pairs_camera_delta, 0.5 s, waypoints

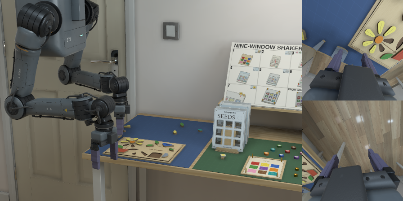R -168 222 1696, 1 96 26, -55 22 -81, 94. L -140 132 2092, 0 97 26, 2 26 -97, 61. Base. Camera 720, 0 -97 -26

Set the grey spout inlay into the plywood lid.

R: position x=+0 y=+0 z=+0 rotation rx=-0.1 ry=+0.0 rz=+0.0 | L: position x=-1 y=-25 z=+102 rotation rx=+0.3 ry=-42.6 rz=-11.5 | base forward=+0 left=+0 turn_left=+0.0
